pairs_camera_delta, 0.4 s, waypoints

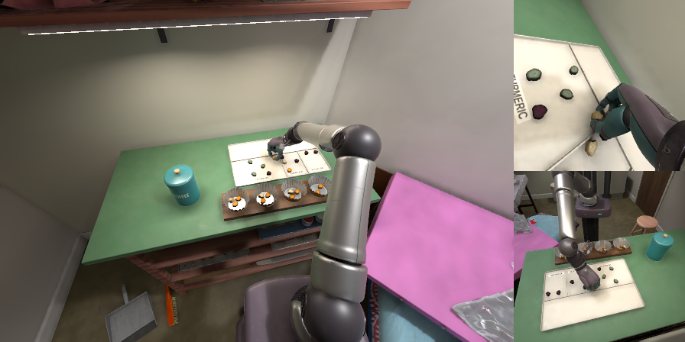R 88 -71 966, -1 67 74, -75 -49 44, 8, tips 15 30 124, 15 64 125, 7 44 69, -9 40 62, -21 39 55. Base. Camera 691, 0 -67 -74

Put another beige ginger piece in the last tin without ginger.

position x=+15 y=-25 z=-73 rotation rx=-0.1 ry=+6.2 rz=+6.4 grip=-8 thumb thumb_x=+1 thumb_y=+6 thumb_z=-2 index index_x=+1 index_y=-5 index_z=-1 middle middle_x=+0 middle_y=+0 middle_z=-2 ring ring_x=-1 ring_y=+1 ring_z=-2 little little_x=+0 little_y=+1 little_z=-1 | base forward=+0 left=+0 turn_left=+0.0
